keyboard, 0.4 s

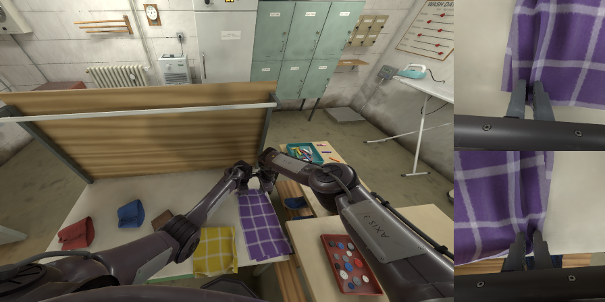R 191 737 434, 0 100 0, -13 0 99, 10. L 72 737 418, 1 100 1, 13 0 -99, 9. Base. Head 9 45. Camera 1551, 0 71 71, 100 0 0

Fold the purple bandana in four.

R> r1 x6 L> x5
